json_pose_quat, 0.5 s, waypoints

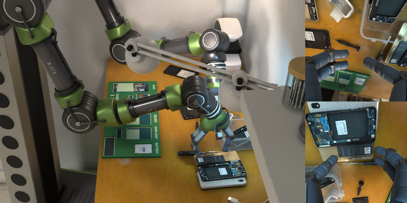R 586 -128 69, -2 -1 -100, -93 -36 2, 74, tips 0 -46 146, 12 45 147, -12 45 147. L 560 22 112, -11 0 -99, 40 -92 -4, 25, tips 0 22 129, 12 -21 131, -12 -20 130. Base. Camera 624 -1255 1054, -16 80 -58, 98 20 0
{"right": {"position": [0.586, -0.128, 0.069], "rotation": [0.010, 0.823, -0.567, -0.003], "gripper": 0.074, "thumb": [0.000, -0.046, 0.146], "index": [0.012, 0.045, 0.147], "middle": [-0.012, 0.045, 0.147]}, "left": {"position": [0.560, 0.022, 0.112], "rotation": [0.009, -0.978, -0.203, 0.052], "gripper": 0.025, "thumb": [0.000, 0.022, 0.129], "index": [0.012, -0.021, 0.131], "middle": [-0.012, -0.020, 0.130]}, "base": [0.000, 0.000, 0.000]}

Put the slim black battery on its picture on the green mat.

{"right": {"position": [0.585, -0.127, 0.053], "rotation": [0.003, 0.821, -0.571, -0.004], "gripper": 0.076, "thumb": [0.000, -0.047, 0.145], "index": [0.012, 0.047, 0.147], "middle": [-0.012, 0.047, 0.147]}, "left": {"gripper": 0.026, "index": [0.012, -0.020, 0.130], "middle": [-0.012, -0.021, 0.130]}}
